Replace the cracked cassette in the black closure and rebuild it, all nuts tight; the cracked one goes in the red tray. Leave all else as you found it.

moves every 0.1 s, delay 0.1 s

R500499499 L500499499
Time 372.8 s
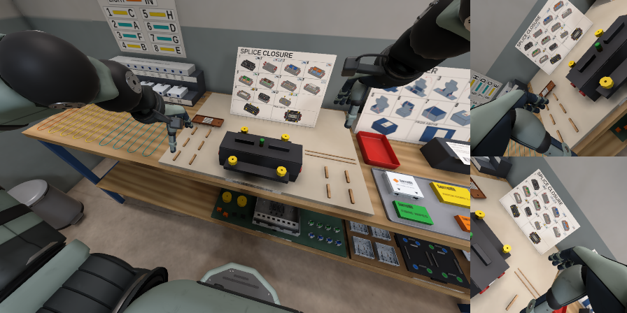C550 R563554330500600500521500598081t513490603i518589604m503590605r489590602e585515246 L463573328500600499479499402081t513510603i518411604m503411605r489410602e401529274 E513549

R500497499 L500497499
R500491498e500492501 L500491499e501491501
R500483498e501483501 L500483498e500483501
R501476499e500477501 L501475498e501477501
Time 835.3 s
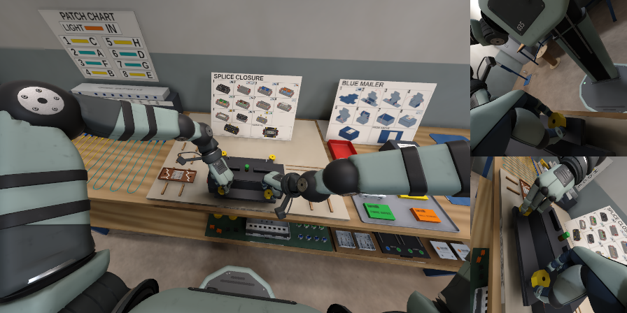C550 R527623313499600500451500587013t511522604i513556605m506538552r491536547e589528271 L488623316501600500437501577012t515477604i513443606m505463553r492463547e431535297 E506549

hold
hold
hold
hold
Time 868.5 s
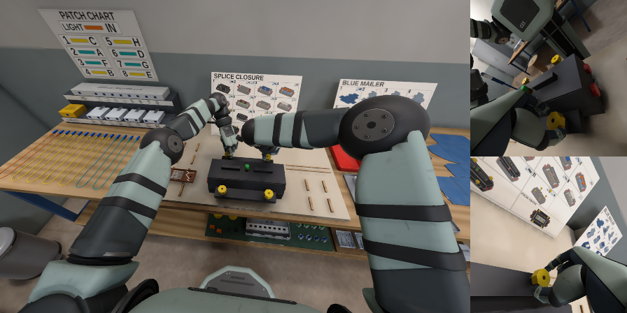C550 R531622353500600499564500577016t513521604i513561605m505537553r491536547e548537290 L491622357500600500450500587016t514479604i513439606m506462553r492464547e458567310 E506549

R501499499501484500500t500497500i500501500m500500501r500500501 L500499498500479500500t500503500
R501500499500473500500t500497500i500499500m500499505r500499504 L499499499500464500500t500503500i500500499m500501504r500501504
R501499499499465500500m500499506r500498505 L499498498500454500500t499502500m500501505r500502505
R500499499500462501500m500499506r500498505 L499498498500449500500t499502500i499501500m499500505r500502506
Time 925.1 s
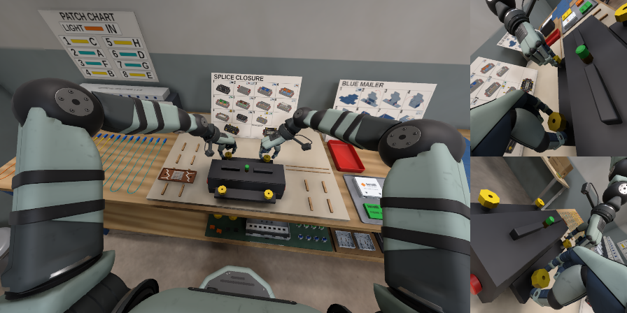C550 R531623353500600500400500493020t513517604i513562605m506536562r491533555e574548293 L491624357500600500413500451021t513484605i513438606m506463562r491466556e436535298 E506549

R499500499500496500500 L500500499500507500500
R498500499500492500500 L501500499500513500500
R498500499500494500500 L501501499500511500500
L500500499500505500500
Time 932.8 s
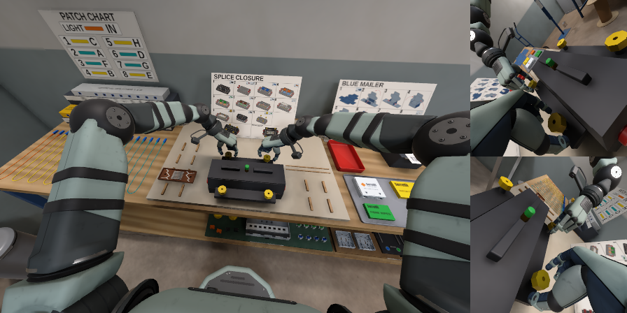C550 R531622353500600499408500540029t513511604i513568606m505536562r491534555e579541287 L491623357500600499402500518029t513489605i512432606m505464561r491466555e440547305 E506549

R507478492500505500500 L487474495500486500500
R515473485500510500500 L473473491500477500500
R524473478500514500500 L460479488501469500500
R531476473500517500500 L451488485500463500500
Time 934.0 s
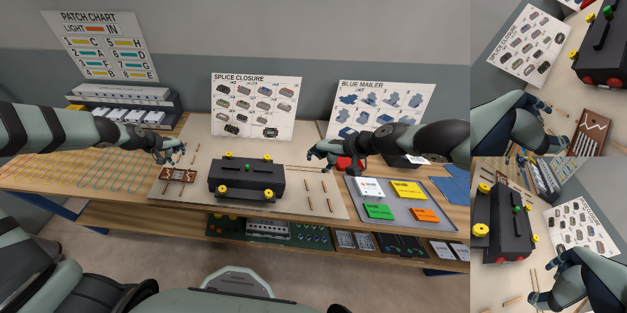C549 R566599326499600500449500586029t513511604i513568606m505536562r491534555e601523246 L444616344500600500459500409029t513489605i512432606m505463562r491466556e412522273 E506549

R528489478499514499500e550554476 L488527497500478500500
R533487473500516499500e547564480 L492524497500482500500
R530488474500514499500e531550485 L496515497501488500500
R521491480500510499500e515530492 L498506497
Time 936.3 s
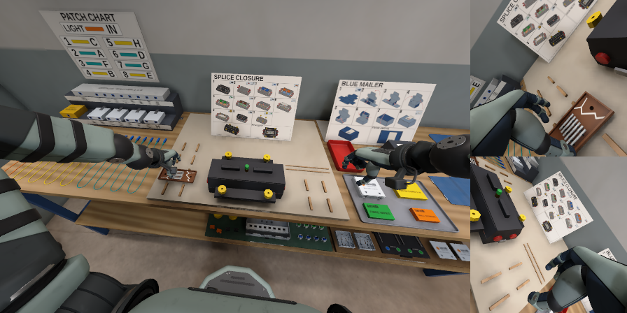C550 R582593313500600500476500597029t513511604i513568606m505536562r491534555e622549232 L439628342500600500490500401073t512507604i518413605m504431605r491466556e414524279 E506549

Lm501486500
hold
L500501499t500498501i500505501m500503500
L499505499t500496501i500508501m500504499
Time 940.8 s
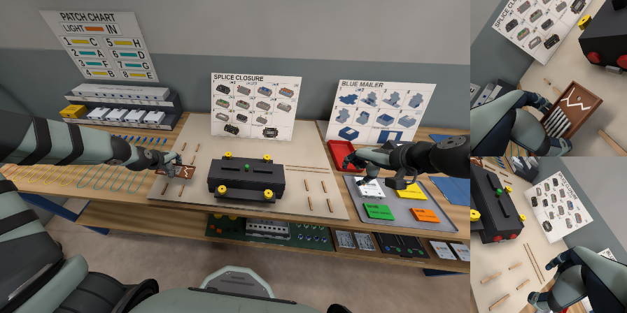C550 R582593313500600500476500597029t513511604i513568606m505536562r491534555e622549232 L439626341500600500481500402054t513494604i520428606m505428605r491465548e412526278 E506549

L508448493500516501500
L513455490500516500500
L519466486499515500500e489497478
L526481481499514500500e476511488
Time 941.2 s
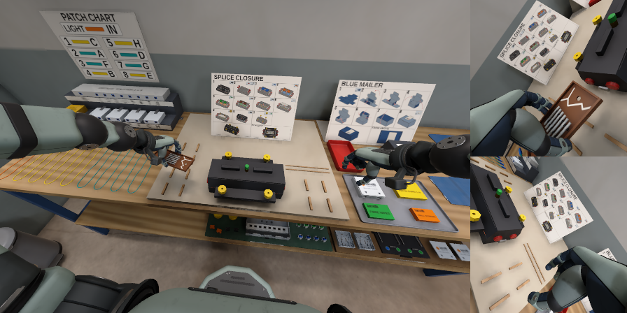C550 R582593313500600500476500597029t513511604i513568606m505536562r491534555e622549233 L445605337500600500457500410054t513494604i520428606m505428605r491465548e409517261 E506549

L529493477500513500500e479513496
L527499479500511500500e492506500
L523500483500508500500e501500502
L515500488500505500500
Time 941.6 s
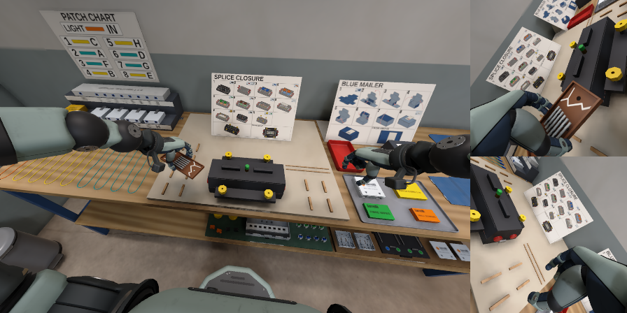C550 R582593313500600500476500597029t513511604i513568606m505536562r491534555e622549233 L457603329500600500443500418054t513494604i520428606m505428605r491465548e405520260 E506549

L507500494
hold
hold
hold
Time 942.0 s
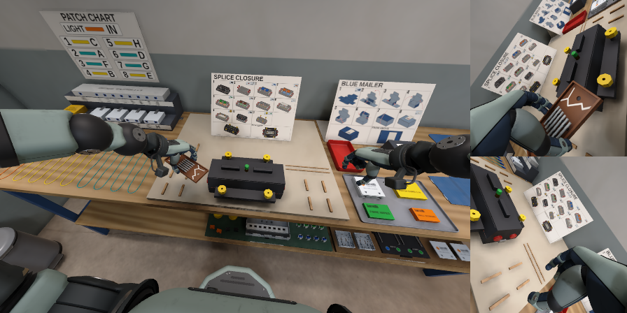C550 R582593313500600500476500597029t513511604i513568606m505536562r491534555e622549233 L459604328500600500441500419054t513494604i520428606m505428605r491465548e405520260 E506549

hold
hold
L499499499 B501495500
B502488500
B503479500
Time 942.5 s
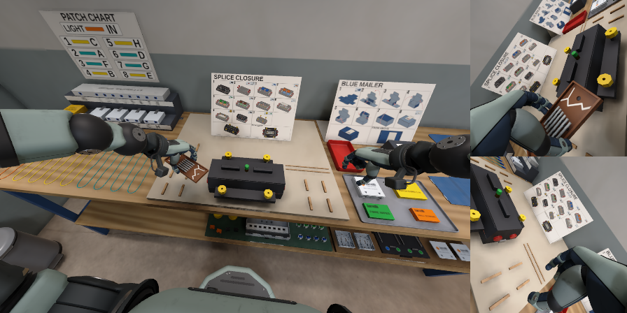C550 R582593313500600500476500597029t513511604i513568606m505536562r491534555e623549233 L459604328500600500441500419054t513494604i520428606m505428605r491465548e405520260 E506549

B505471500
B506462500
B507455499
B508449499
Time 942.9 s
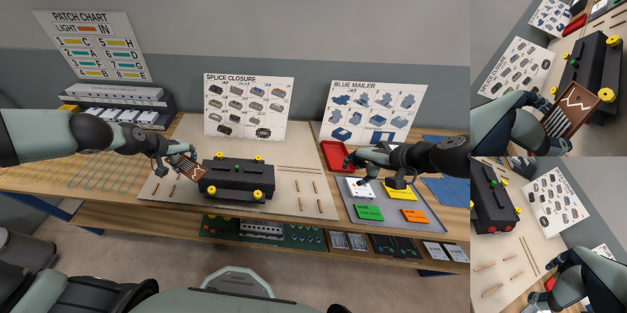C550 R582593313500600500476500597029t513511604i513568606m505536562r491534555e623549233 L459604328500600500441500419054t513494604i520428606m505428605r491465548e406520260 E506549

B509445499
B510440500
B510436500
B511433499
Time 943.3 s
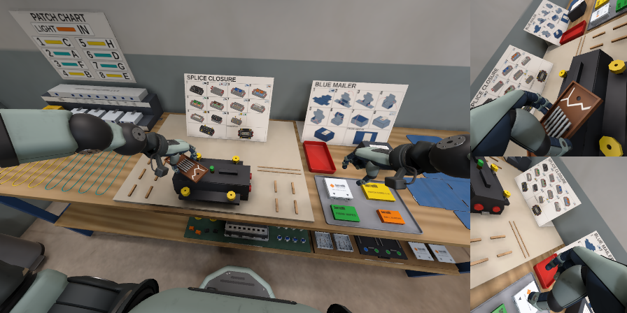C550 R582593313500600500476500597029t513511604i513568606m505536562r491534555e623549233 L458604328500600500441500419054t513494604i520428606m505428605r491465548e405520260 E506549

B511432499
B511432499
B511433500
B511435499
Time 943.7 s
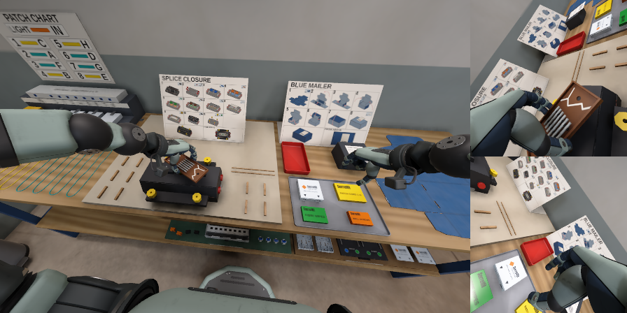C550 R582593313500600500476500597029t513511604i513568606m505536562r491534555e625549233 L458604328500600500442500419054t513494604i520428606m505428605r491465548e408520260 E506549

B510437499
B509441499
B509447500
B508453500
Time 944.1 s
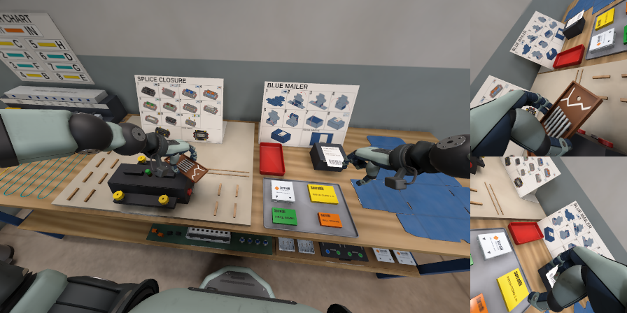C550 R582593313500600500476500597029t513511604i513568606m505536562r491534555e621549232 L458604328499600500442500419054t513494604i520428606m505428605r491465548e404520260 E506549

B507459500
B505466500
B504474500
B503482500
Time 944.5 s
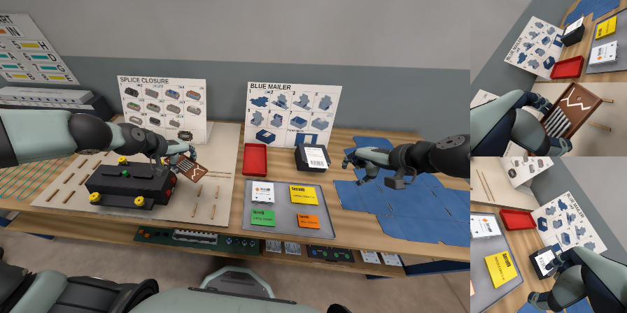C550 R581593313500600500476500597029t513511604i513568606m505536562r491534555e622549232 L458604328499600500442500419054t513494604i520428606m505428605r491465548e405520260 E506549

B502491500
hold
hold
hold
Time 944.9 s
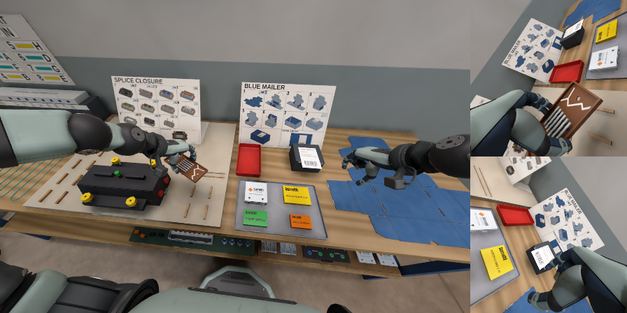C550 R581593313500600500476500597029t513511604i513568606m505536562r491534555e621549233 L458604328500600500442500419054t513494604i520428606m505428605r491465548e404520260 E506549

hold
hold
hold
hold
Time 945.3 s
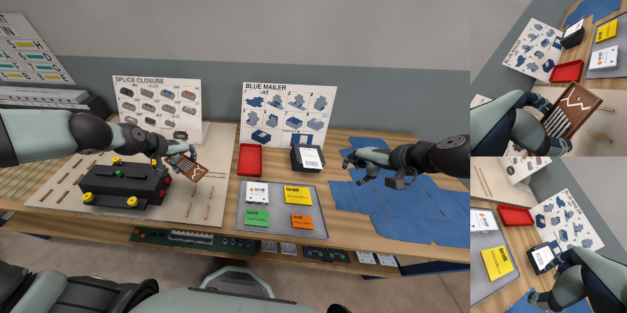C550 R582593313500600500476500597029t513511604i513568606m505536562r491534555e622549233 L458604328500600500442500419054t513494604i520428606m505428605r491465548e405520260 E506549

hold
L506501503500503500500t499488500r500499499
L515502509500507500500
L527504518500511500500
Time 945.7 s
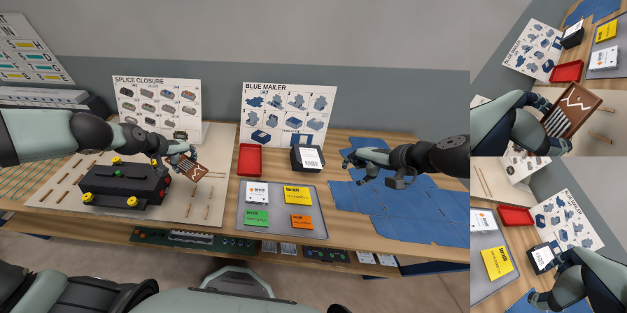C550 R582593313500600500476500597029t513511604i513568606m505536562r491534555e622549233 L459604328500600500440500420054t513494604i520428606m505428605r491464547e406520261 E506549

L536506524500515500500
L541508527500518500500
L543507528500519499500
L543507528501519499500
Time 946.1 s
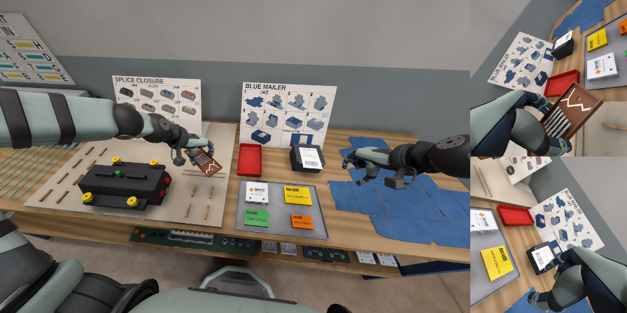C550 R582593313500600500476500597029t513511604i513568606m505536562r491534555e622549233 L473606338499600500425499433054t512494605i520428606m505428605r491464547e415521275 E506549

L542507527501518499500
L542507527500518499500t501488499
L542507528500519500500
L543508528501519500500
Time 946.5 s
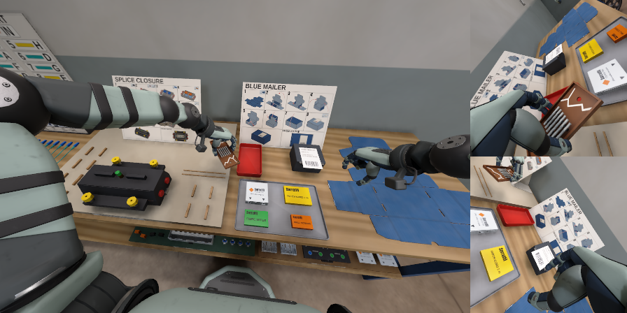C550 R582593313500600500476500597029t513511604i513568606m505536562r491534555e622549232 L493610352500600499409500459054t512494605i520428606m505428605r491464547e433531294 E506549

L542508527501518499500
L537514525500518499500
L531521521500518499500
L522532515501518499500
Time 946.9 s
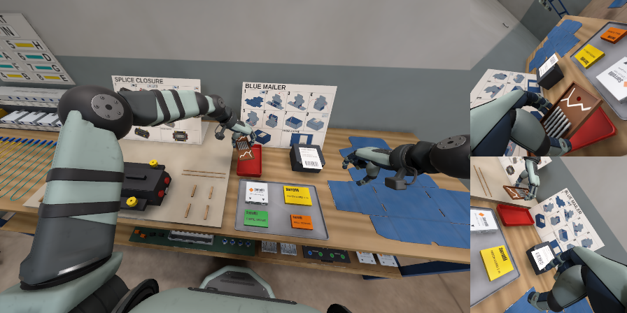C550 R582593313500600500476500597029t513511604i513568606m505536562r491534555e622549232 L508614362500600499402499482054t512494604i520428606m505428605r491464547e446541303 E506549

L515537510501517499500
L508533506501513500500
L504523503501508500500
L501510501501504500500
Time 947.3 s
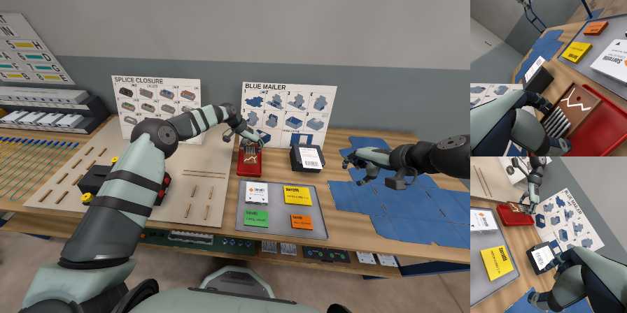C550 R582593313500600500476500597029t513511604i513568606m505536562r491534555e622549232 L515629367500600500400500507054t512494604i520428606m505428605r491464547e458564310 E506549

hold
L498499498t502488500
hold
hold
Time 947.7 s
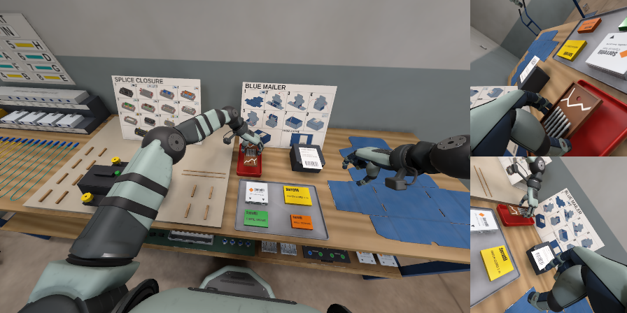C550 R582593313500600500476500597029t513511604i513568606m505536562r491534555e622549232 L516631368500600500400500510054t513494605i520428606m505428605r491464547e459565310 E506549

L499499499
hold
L498502499
L496507500
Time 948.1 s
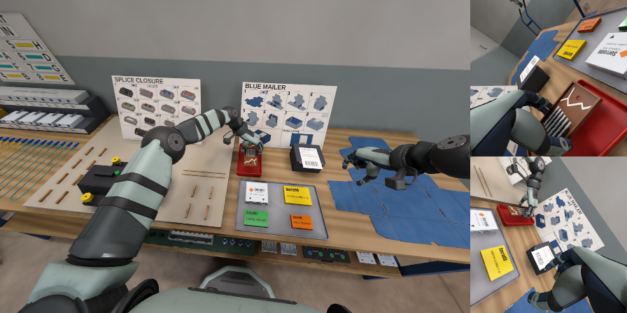C550 R582593313500600500476500597029t513511604i513568606m505536562r491534555e622549232 L516631368500600500400500509054t514494605i520428606m505428605r491464547e459565310 E506549

L495514501
L495521500t499488499
L497523499
L499520499
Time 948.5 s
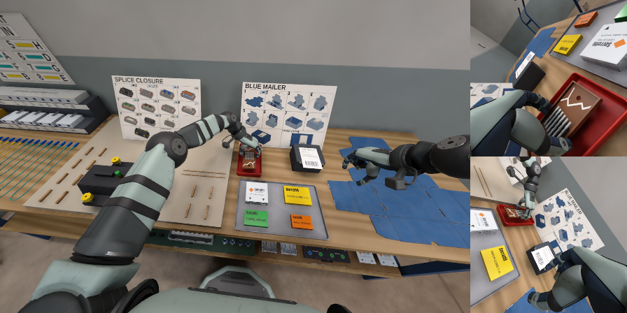C550 R582593313500600500476500597029t513511604i513568606m505536562r491534555e622549232 L514638368500600500400500509054t514494605i520428606m505428605r491464547e459569311 E506549

L499513498
L499506498
hold
hold
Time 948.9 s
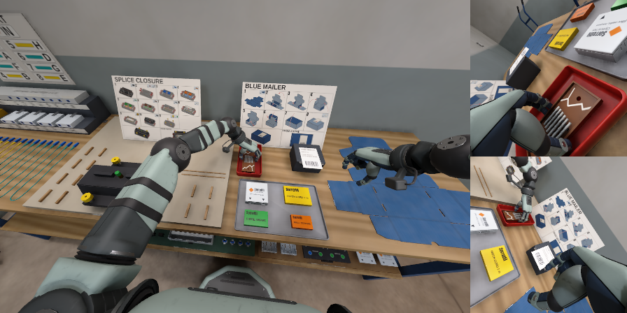C550 R582593313500600500476500597029t513511604i513568606m505536562r491534555e622549232 L514643368500600500400500509054t513494604i520428606m505428605r491464547e460574311 E506549

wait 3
L498498498
hold
L498498498
hold
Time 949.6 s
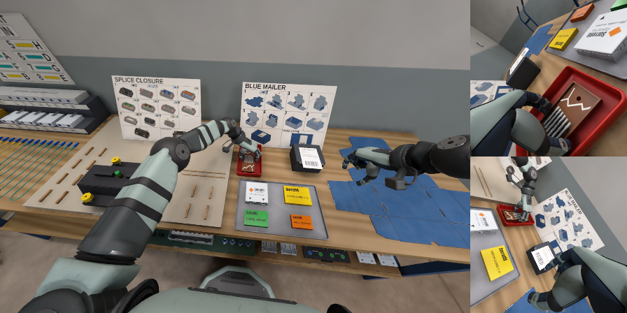C550 R582593313500600500476500597029t513511604i513568606m505536562r491534555e622549232 L514643368500600500400500509054t513494604i520428606m505428605r491464547e460574311 E506549

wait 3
L499500498
hold
L499501498
hold
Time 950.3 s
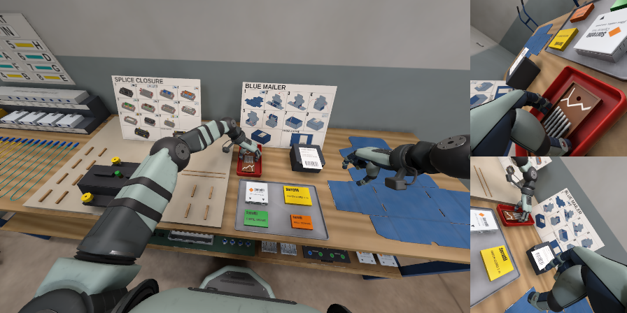C550 R582593313500600500476500597029t513511604i513568606m505536562r491534555e622549232 L514643368500600500400500509054t513494604i520428606m505428605r491464547e460574311 E506549

hold
L499500499
hold
L499500498
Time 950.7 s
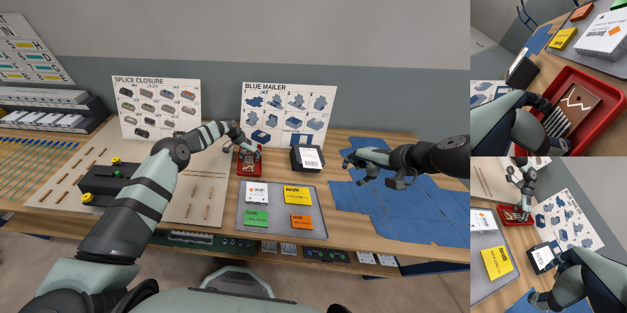C550 R582593313500600500476500597029t513511604i513568606m505536562r491534555e622549232 L514644368500600500400500509054t513494604i520428606m505428605r491464547e460574311 E506549

hold
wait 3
L498500498
hold
L499500498
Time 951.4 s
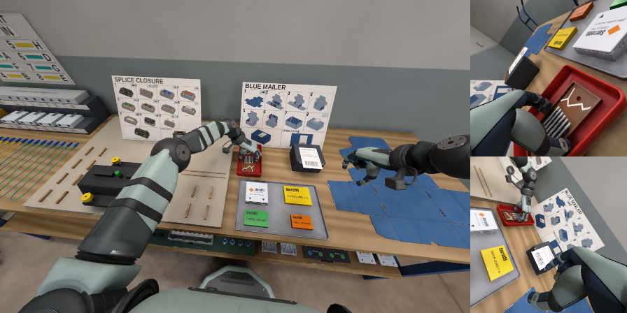C550 R582593313500600500476500597029t513511604i513568606m505536562r491534555e622549232 L514644368500600500400500509054t513494604i520428606m505428605r491464547e460575311 E506549

L499500499
hold
L499500498
L499501498
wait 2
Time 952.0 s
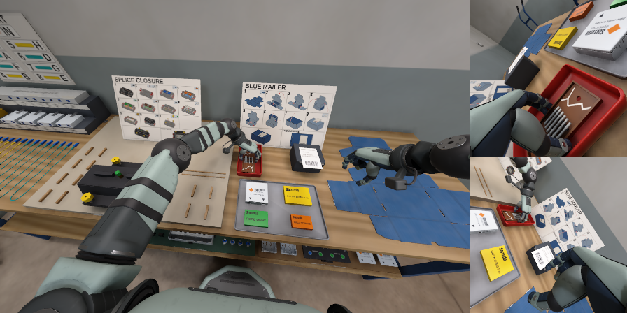C550 R582593313500600500476500597029t513511604i513568606m505536562r491534555e622549232 L514645369500600500400500509054t513494604i520428606m505428605r491464547e460575311 E506549

L499499499t501491500i500503500m500505500
Lt500497500i500501500m500502500
Lt500501500i500499500m500499500
hold
Li500499500m500499500
